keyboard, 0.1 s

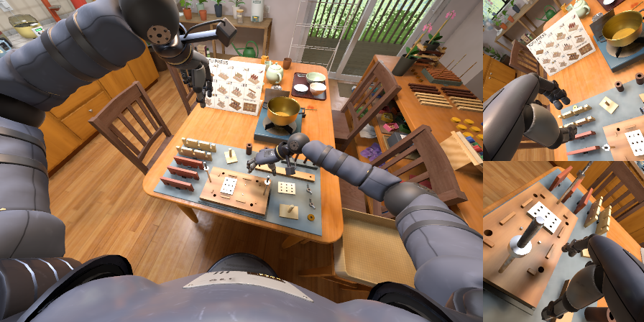R 91 604 386, 0 100 2, -98 0 20, 96, tips 15 -9 124, 24 102 125, 7 103 126, -10 40 66, -22 39 59. L -101 252 402, 0 100 0, -8 0 -100, 33, tips 15 -23 124, 23 -71 125, 6 -71 125, -10 -40 67, -22 -39 59. Base. Camera 700, 0 81 59, 100 0 0

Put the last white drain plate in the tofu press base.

R> d23 f3 s5 q1
